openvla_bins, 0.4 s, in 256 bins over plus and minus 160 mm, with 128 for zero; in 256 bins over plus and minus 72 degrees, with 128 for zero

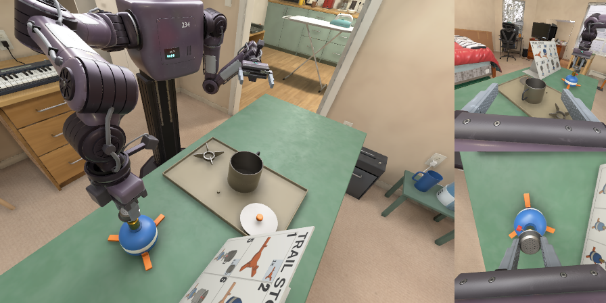R -221 129 455, -9 73 67, 84 42 -35, 34. L 115 -268 792, 1 77 -64, -99 -9 -12, 110. Base. Camera 575, 9 -73 -67

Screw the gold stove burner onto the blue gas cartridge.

128 129 128 128 128 128 128 128 128 128 128 128 128 255 128 128 128
